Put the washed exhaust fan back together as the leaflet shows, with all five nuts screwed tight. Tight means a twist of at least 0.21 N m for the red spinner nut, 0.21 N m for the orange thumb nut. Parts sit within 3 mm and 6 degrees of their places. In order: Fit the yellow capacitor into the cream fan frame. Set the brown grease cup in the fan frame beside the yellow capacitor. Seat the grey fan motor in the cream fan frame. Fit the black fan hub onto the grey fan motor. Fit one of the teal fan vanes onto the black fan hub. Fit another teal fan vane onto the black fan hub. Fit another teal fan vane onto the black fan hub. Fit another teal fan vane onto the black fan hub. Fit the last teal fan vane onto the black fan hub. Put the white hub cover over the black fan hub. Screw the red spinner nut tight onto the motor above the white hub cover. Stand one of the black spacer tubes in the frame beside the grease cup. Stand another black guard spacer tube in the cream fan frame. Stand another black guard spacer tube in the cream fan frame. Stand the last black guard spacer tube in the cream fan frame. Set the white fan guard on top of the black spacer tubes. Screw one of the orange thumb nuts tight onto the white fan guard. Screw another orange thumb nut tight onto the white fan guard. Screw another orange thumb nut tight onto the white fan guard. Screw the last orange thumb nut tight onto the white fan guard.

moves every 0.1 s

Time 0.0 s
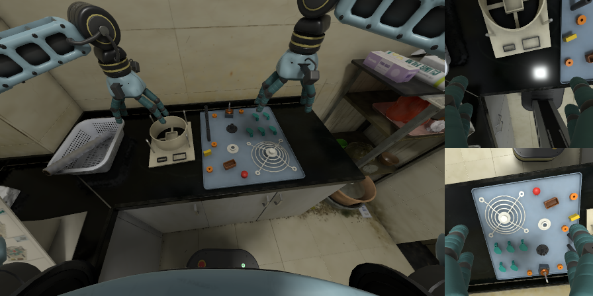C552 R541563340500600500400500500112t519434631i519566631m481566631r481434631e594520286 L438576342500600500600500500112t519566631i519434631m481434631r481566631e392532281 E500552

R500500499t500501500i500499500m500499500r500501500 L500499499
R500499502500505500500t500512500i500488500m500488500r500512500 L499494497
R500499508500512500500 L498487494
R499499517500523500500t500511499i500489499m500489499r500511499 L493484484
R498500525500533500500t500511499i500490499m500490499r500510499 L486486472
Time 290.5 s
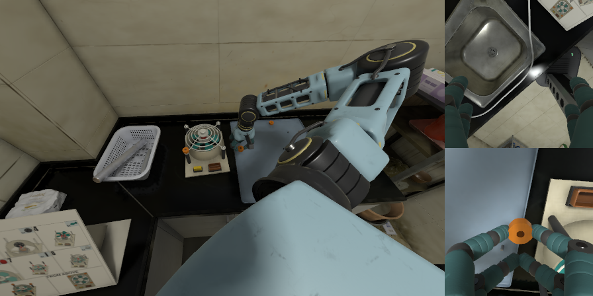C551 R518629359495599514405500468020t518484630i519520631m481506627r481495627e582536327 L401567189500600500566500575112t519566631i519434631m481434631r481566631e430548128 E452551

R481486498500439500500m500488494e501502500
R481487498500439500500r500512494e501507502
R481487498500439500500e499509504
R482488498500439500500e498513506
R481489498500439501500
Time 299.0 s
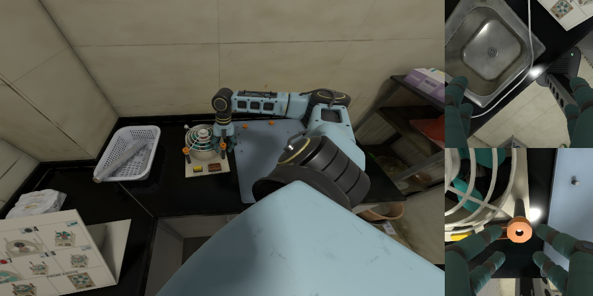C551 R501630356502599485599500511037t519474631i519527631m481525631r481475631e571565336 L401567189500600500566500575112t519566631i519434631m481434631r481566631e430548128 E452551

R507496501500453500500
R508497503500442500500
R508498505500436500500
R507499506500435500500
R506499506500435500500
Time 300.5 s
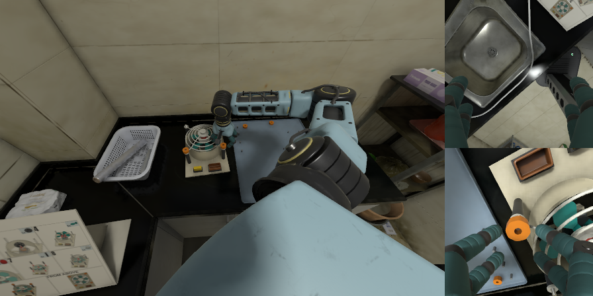C551 R501629364503599514401500516037t519474631i519527631m481526631r481474631e572562336 L401567189500600500566500575112t519566631i519434631m481434631r481566631e430548128 E452551

R492499499500435500500
R492499497500434501500
R493499496500434501500
R494499495500435501500
R495499494501435500500
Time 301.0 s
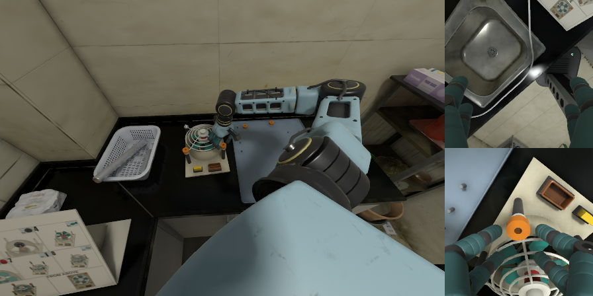C551 R498629363490599510426500433037t519474631i519527631m481526631r481474631e574558335 L401567189500600500566500575112t519566631i519434631m481434631r481566631e430548128 E452551

R496500492501435500500
R497500491500435500500
R499500491500435500500
R501500491500435501500
R503501491500434501500
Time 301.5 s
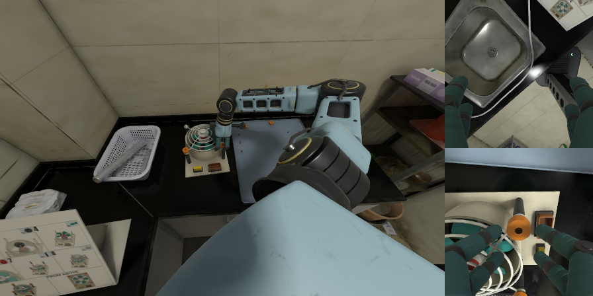C551 R496629359486599496525500403037t519474631i519527631m481526631r481474631e574558335 L401567189500600500566500575112t519566631i519434631m481434631r481566631e430548128 E452551

R504503492500440500500
R504503494500451500500
R503503496500467500500
R502502497500482500500
hold
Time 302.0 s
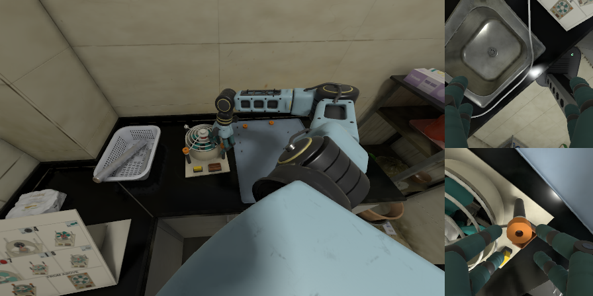C551 R498631357490599488574499433037t519474631i519527631m481526631r481474631e573561336 L401567189500600500566500575112t519566631i519434631m481434631r481566631e430548128 E452551

hold
hold
Rt500506500i500494500m500495500r500506500
Rt500512500i500488500m500488500r500512500
Rt500504500i500496500m500497500r500503500
Rt500507498i500488497m500488497r500511497
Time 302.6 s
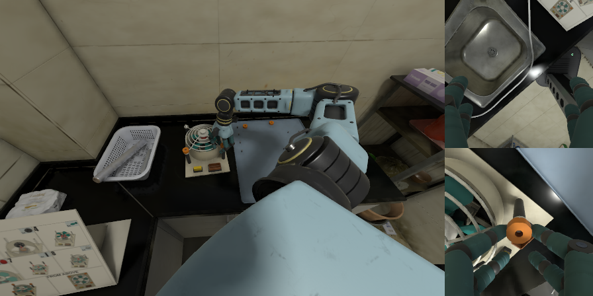C551 R498631357490599488574499433023t519481631i519520632m481519631r481481631e573561336 L401567189500600500566500575112t519566631i519434631m481434631r481566631e430548128 E452551

Rt500515494i500476489m500478490r500522490
Rt500523489i500465480m500467481r500533481
R500499500501502500500t500523489i500465480m500474484r500526484
R500499500501511500500t500524488i500464479m500479487r500521487
R499498501500523500500t500524489
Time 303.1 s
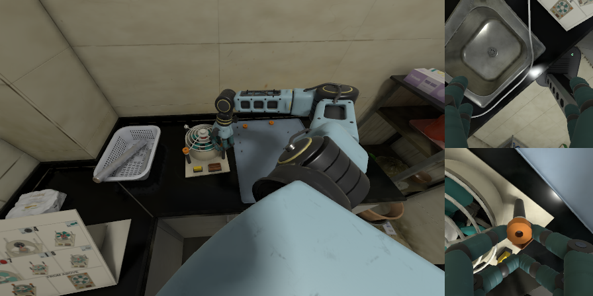C551 R497631357490599489573500432019t518483630i519518631m481505625r481495625e573561336 L401567189500600500566500575112t519566631i519434631m481434631r481566631e430548128 E452551

R497498503500540501500
R496498506500553500500r500521487
R497498508500562500500
R498499509500565500500
R500499509501565500500
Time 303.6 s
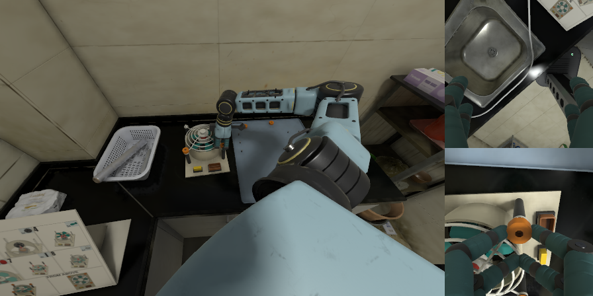C551 R496631360486599497513499401019t518483630i519518631m481505626r481495626e574559335 L401567189500600500566500575112t519566631i519434631m481434631r481566631e430548127 E452551

R502499509501565500500
R504498508500565500500
R506498507500566500500
R507499506500566500500
R508499505501566500500e497504502
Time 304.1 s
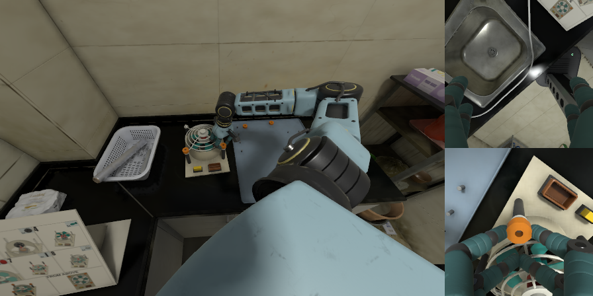C551 R498631364490599511424500435019t519483630i519518631m481505626r481495626e574559335 L401567189500600500566500575112t519566631i519434631m481434631r481566631e430548128 E452551

R509499503501566500500e494505503
R509499502500566500500
R509499500500566500500
R509499498500565500500
R508499496500565500500
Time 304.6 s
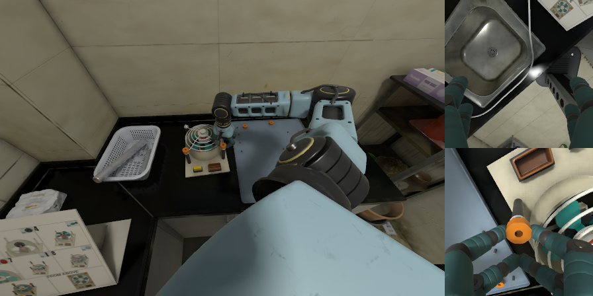C551 R502631365505599514407500538019t519482630i519518631m481505626r481495626e571562337 L401567189500600500566500575112t519566631i519434631m481434631r481566631e430548128 E452551

R508499495500566500500
R507499493500566500500
R505499492500566499500
R503499491500566499500
R502499491499566500500
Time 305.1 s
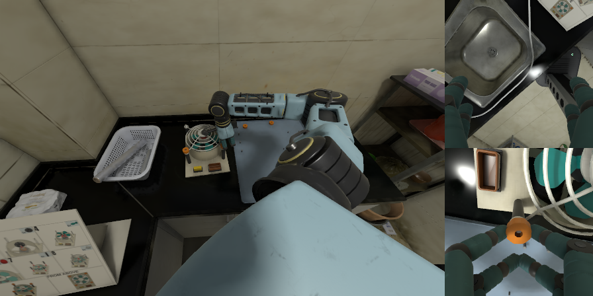C551 R505631362514599504471500596019t518482630i519518631m481505626r481495626e569566337 L401567189500600500566500575112t519566631i519434631m481434631r481566631e430548128 E452551

R500499491500566500500
R498499491500566500500
R496499491500566500500
R495499492500566500500
R493499494500566500500
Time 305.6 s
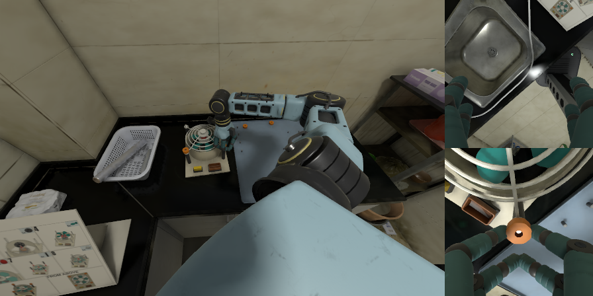C551 R504631357510599489572500569019t518482630i519518631m481505626r481495626e569567337 L401567189500600500566500575112t519566631i519434631m481434631r481566631e430548128 E452551

R491498495500564500500
R492499497500554501500
R495499499500542501500
R497499500500525501500
R499499500500512500500
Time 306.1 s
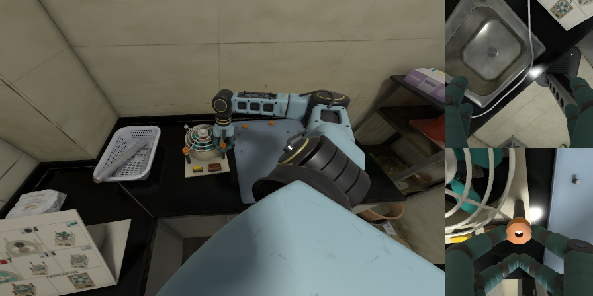C551 R500631356500599485600500501019t518483630i519518631m481505626r481495626e571566336 L401567189500600500566500575112t519566631i519434631m481434631r481566631e430548128 E452551

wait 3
Rt500518493i500471486m500484491r500516491
Rt500506498i500490496m500494497r500506497
Rt500499500i500501500m500501500r500499500
Rt500497500i500503500m500503500r500497500
Rt500495500i500504500m500505500r500495500
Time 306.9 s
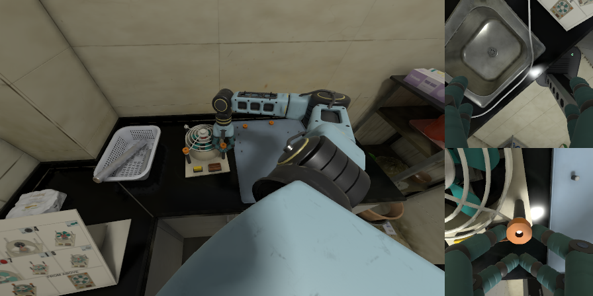C551 R500631356500599485600500498025t518480630i519521631m481508626r481492627e571566336 L401567189500600500566500575112t519566631i519434631m481434631r481566631e430548128 E452551

Rt500492500i500507500m500513503r500487503
Rt500495501m500515504r500485504
Ri500503500m500513504r500487504
Rm500509502r500491502
hold
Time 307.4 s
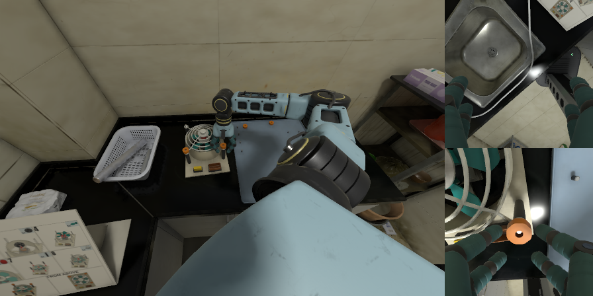C551 R500631356500599485600500498036t518474631i519527631m481524631r481476631e571566336 L401567189500600500566500575112t519566631i519434631m481434631r481566631e430548128 E452551

R501499499500498500500
R502498500500489500500r500498500
R504496500500477500500
R506495501500460500500e497500502
R507496502500447500500m500501500e495500503
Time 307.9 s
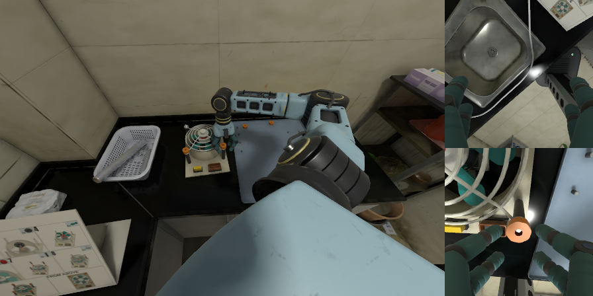C551 R502630356505599486595500530036t518474631i519527631m481526631r481474631e570566336 L401567189500600500566500575112t519566631i519434631m481434631r481566631e430548128 E452551

R507497503500439500500
R507498505500436500500
R506499506500435500500
R505499507500435500500
R504500507500435500500
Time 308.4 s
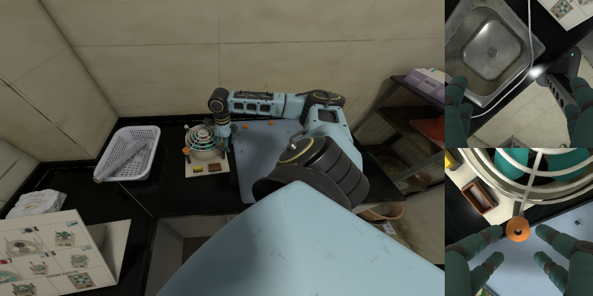C551 R504630359514599496529500596036t518474631i519527631m481526631r481473631e569566337 L401567189500600500566500575112t519566631i519434631m481434631r481566631e430548128 E452551

R502499507500435500500
R500499508500436500500
R498499508500436500500
R497500507500435500500
R496500506500435500500
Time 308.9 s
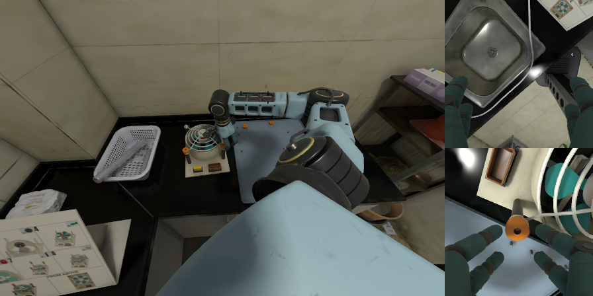C551 R504630363512599508444500583036t518474631i519527631m481526631r481473631e570565337 L401567189500600500566500575112t519566631i519434631m481434631r481566631e430548128 E452551

R494499504500435500500
R493499503501435500500
R493499502501435500500
R492500500500435500500
R492500499500436500500
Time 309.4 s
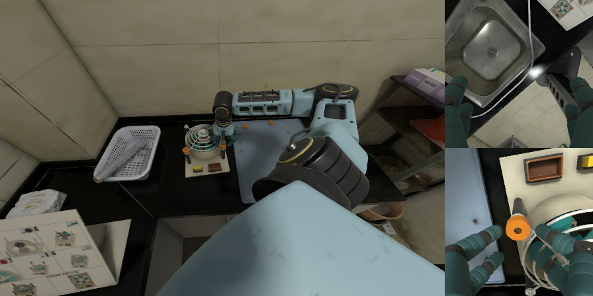C551 R500630365500599515400500499036t518474631i519527631m481526631r481473631e573560336 L401567189500600500566500575112t519566631i519434631m481434631r481566631e430548128 E452551

R493500497500436500500
R494499496500436500500
R494499494500435500500
R495499493500435501500
R496499492500435501500
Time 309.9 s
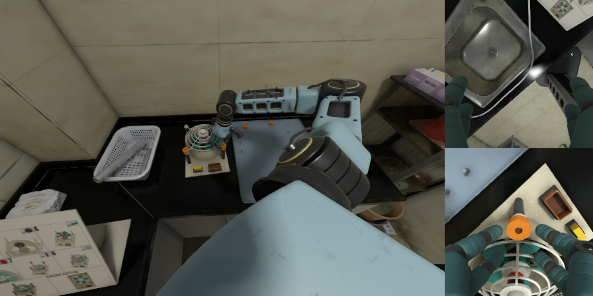C551 R497630363488599508446500416036t518474631i519527631m481526631r481473631e574557335 L401567189500600500566500575112t519566631i519434631m481434631r481566631e430548128 E452551

R498499492500435500500
R500499491500435500500
R502501491500435500500
R503503491500437500500
R503503493500446501500
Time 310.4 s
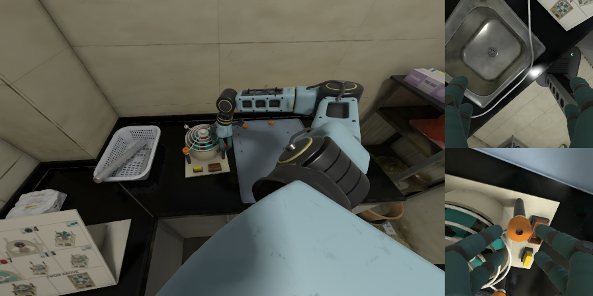C551 R497630358487599493548500412036t518474631i519527631m481526631r481473631e574558336 L401567189500600500566500575112t519566631i519434631m481434631r481566631e430548128 E452551

R503503495500458501500
R502502496500475500500
hold
hold
hold
hold
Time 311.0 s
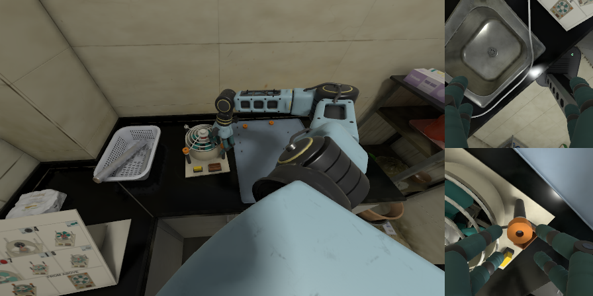C551 R497631357490599489571500430036t518474631i519527631m481526631r481473631e573561336 L401567189500600500566500575112t519566631i519434631m481434631r481566631e430548128 E452551

Rt500512499i500488500m500489500r500511500
hold
Rt500506500i500493500m500490500r500510500
Rt500499500i500500499m500496500
Rt500505498i500491497m500495498r500505498
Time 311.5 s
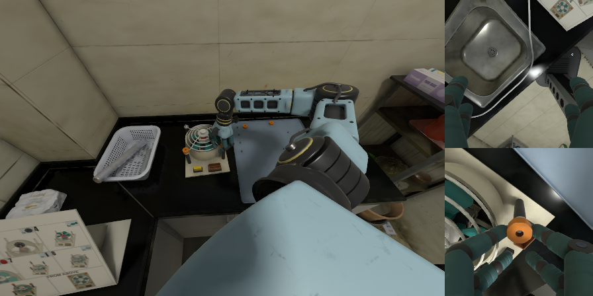C551 R497631357490599489571499430024t518481631i519521632m481516631r481485631e573561336 L401567189500600500566500575112t519566631i519434631m481434631r481566631e430548128 E452551

Rt500515494i500477491m500483492r500518492
Rt500523489i500466482m500472484r500528484
Rt500525488i500463479m500473483r500527483
R501499500500505501500t500524489i500464480m500480488r500520487
R500499500500516501500t500523490i500465481r500519488
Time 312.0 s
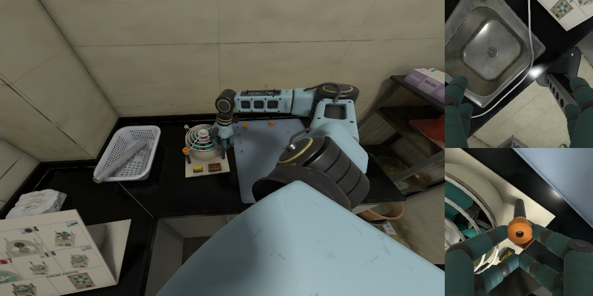C551 R497631357489599489569500427019t518483630i519519631m481505626r481495626e573560336 L401567189500600500566500575112t519566631i519434631m481434631r481566631e430548128 E452551

R499499502501531500500t501522490m500482489r500518489
R497499505501547500500i500466482
R497499507500558500500i500467483m500483490r500517490
R498499508500563500500t500521491
R500499509500565500500
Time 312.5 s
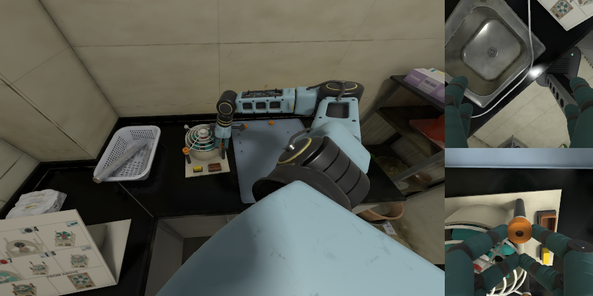C551 R496631360485599500499500400019t519483630i519519631m481505626r481495626e574558335 L401567189500600500566500575112t519566631i519434631m481434631r481566631e430548128 E452551

R502499509500565500500
R504499508500565501500
R505499507500565501500i500468484m500484491r500516491
R507499506500565500500
R508500505500565500500
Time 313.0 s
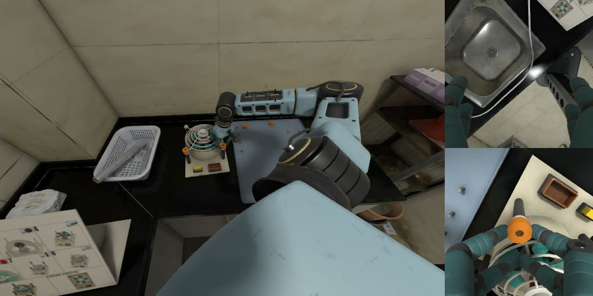C551 R498631364492599512416500445019t519483630i519519631m481505626r481495627e574559335 L401567189500600500566500575112t519566631i519434631m481434631r481566631e430548128 E452551

R509500503500565500500
R509499502500565500500
R509499500500565500500
R509500498500565500500t500520491i501469484m500485491e493508503
R509500496500565500500
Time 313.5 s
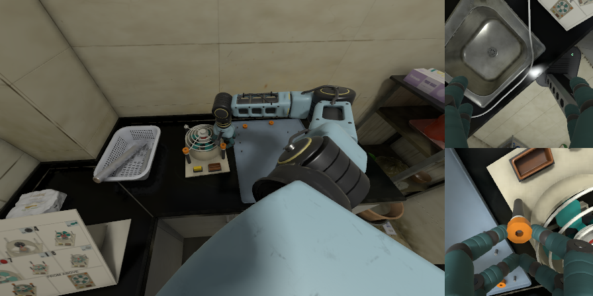C551 R502631364505599514408499539019t519483630i519518631m481505626r481495627e572562336 L401567189500600500566500575112t519566631i519434631m481434631r481566631e430548128 E452551

R508499495500565500500r500515491
R507499494499565499500i501469484
R505500493499566500500
R504500492500566500500
R502499491500565500500
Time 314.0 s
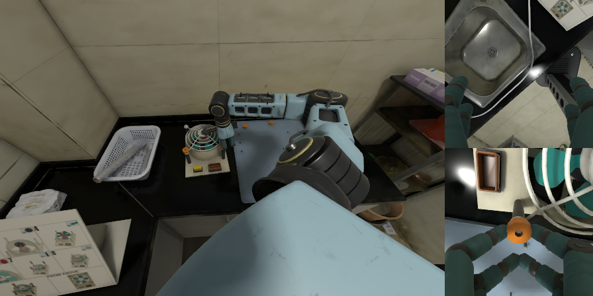C551 R505631361514599503482500598019t519483630i519518631m481505626r481495627e570566337 L401567189500600500566500575112t519566631i519434631m481434631r481566631e430548128 E452551

R500499491500565500500t500521491i501469484m500484491r500516490
R499500491499565500500
R497500491499565500500
R496499492499565500500
R494499493500565500500
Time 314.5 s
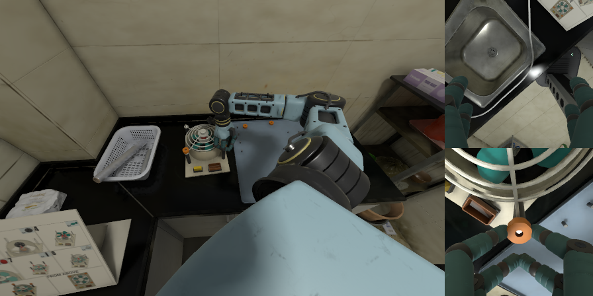C551 R504631357510599489572500569019t519483630i519518631m481505626r481495626e569567337 L401567189500600500566500575112t519566631i519434631m481434631r481566631e430548128 E452551

R492499495500566500500
R492499497500560500500
R494499499500549500500i501469484r500516491
R496499500500533500500i501469484
R498499500500518500500i501469484
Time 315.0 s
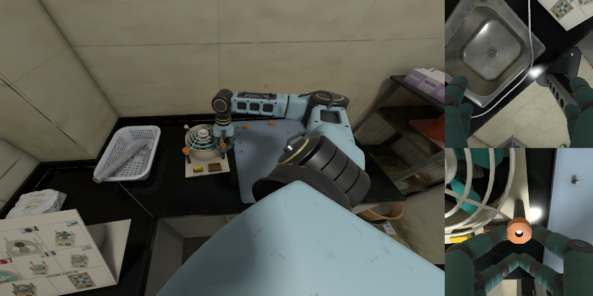C551 R501631356501599485600500502019t519483630i519518631m481505626r481495627e570567336 L401567189500600500566500575112t519566631i519434631m481434631r481566631e430548128 E452551

Ri501469484
Ri501469484
Ri501469484
Ri502469484
Rt500511496i501483494m500492496r500508496
Rt500499500i500499500m500501500r500501500
Rt500498500i500502500m500502500r500498500
Rt500496500i500504500m500504500r500496500
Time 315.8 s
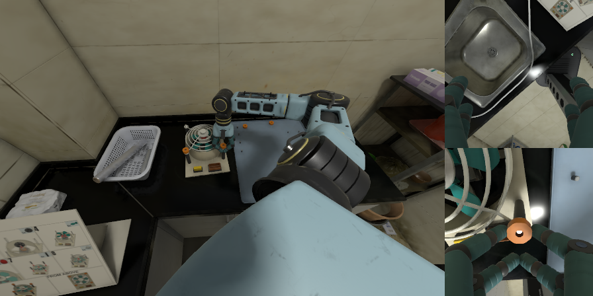C551 R500631356500599485600500498024t518480631i519521632m481508627r481493627e571566336 L401567189500600500566500575112t519566631i519434631m481434631r481566631e430548128 E452551

R501500500t500492500i500508499m500512502r500487502
Rt500492500m500514503r500485503
Rt500496500i500504500m500513503r500486503
Ri500501500m500509502r500490502
R502499499500494500500i500499500m500506501
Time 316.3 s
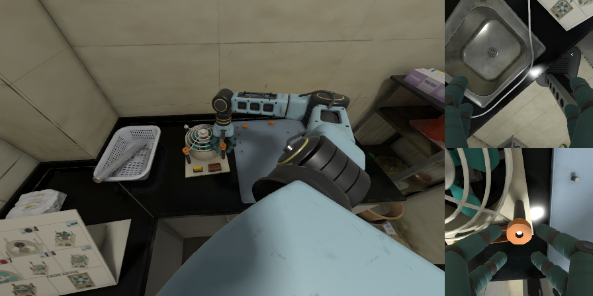C551 R500631356500599485600500499038t518473631i519527631m481523630r481476630e571566336 L401567189500600500566500575112t519566631i519434631m481434631r481566631e430548128 E452551

R503497499500483500500i500499500m500504501
R505496500500468500500e498498502
R506495501500453501500
R508496503500443500500r500499500
R508497504500438500500
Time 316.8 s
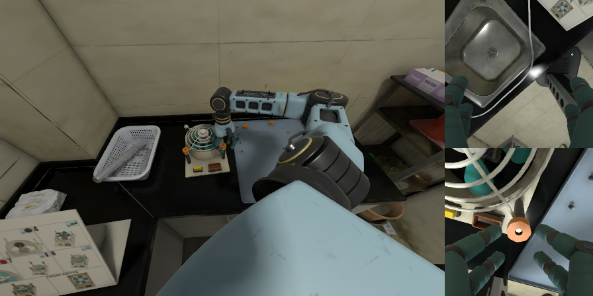C551 R503630357508599488583500556037t518473631i519527631m481526631r481474631e570566337 L401567189500600500566500575112t519566631i519434631m481434631r481566631e430548128 E452551

R507499505500436500500
R506500506500435500500
R504500507500435500500
R503499507500435500500
R501499508500435500500
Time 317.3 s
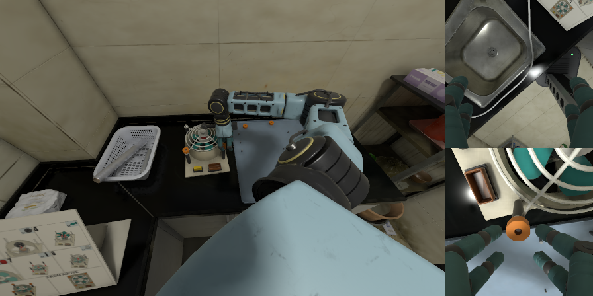C551 R505630360515599500500500600037t518473631i519527631m481526631r481474631e569566337 L401567189500600500566500575112t519566631i519434631m481434631r481566631e430548128 E452551

R499499508501435500500
R497500507501435500500
R496500506500436500500
R495499505500436500500
R494499504500436500500
